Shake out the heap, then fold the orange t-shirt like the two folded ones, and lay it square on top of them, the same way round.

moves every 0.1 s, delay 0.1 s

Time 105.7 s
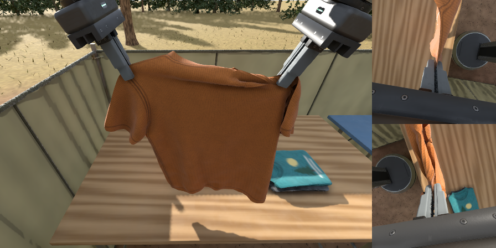C536 R546535328470594513509489599003e613485275 L474533333532594509495511401002e405483282 E499536

R491504476495497497500 L490499472495499503500
R490504475495498498500 L489499471495499503500
R490503475495498498500 L489499471495499502500
R491503475495498498500 L490499471495499502500
R491504475495497498500 L490499471495499503500
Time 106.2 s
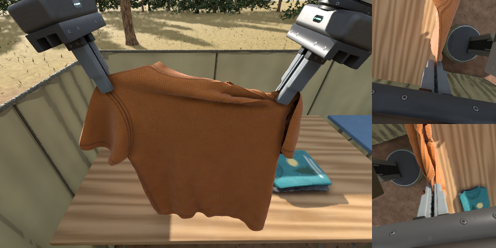C536 R541537316474596504504497600003e612484275 L469533318527596502497503400002e399482277 E499536

R491504476495497498500e497498498 L490500472495500503500
R491504476495498497500 L490499472495500503500
R491504475495498497500 L490499471495499503500
R490504475495498498500 L490499471496499503500
R492503480496498498500 L492500476496499502500
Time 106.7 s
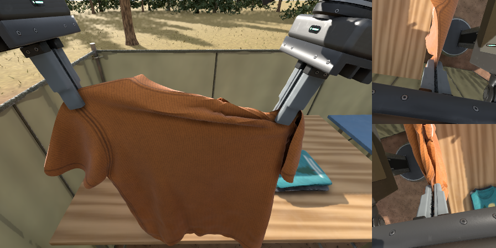C536 R537539304477597496501504600003e610483275 L464533305523597495499495400002e395482272 E499536

R495502485497498499500 L494499482
R498501492 L496499491498500501500
hold
hold
hold
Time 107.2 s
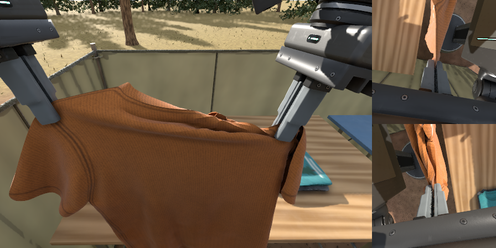C536 R534540298479597492498508600003e610483276 L461532297521597492499491400002e392482269 E499536

L500500500
R499500499
R500503499500500499500 L499503500e499501497
R500509500e498507499 L500509500e499508497
R501517500e499516499 L500516500e500517499
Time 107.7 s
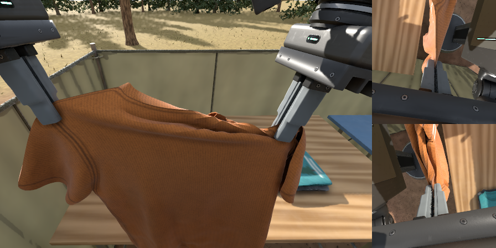C536 R534541298479597492498508600003e609484276 L461533297521597492499492400002e392483269 E499536

R501523500e501522500 L500523500e499523501
R501528500e502525503 L500528500e497526503
R500525500e501523501 L500525500e498524502
R500523500e500522500 L499523500e499522500
R500521500e500521499 L499521499e500521499
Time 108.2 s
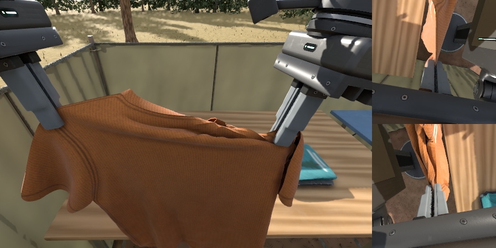C536 R534542298479597491498508600003e610485276 L461534297521597492499492400002e391484270 E499536

R500521500e500521499 L499520499e500521499
R500516500e498519497 L500516500e502519497
R500509500e498513496 L500510500e504512496
Re499505497
R501500499
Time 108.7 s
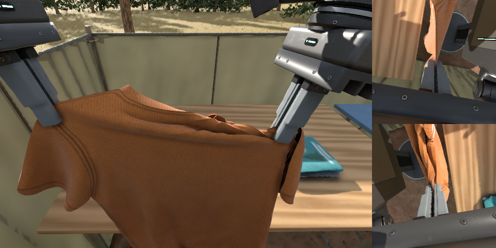C536 R534540298479597492498508600003e609483275 L461533297521597491499491400002e392482268 E499536

hold
hold
hold
hold
E501507
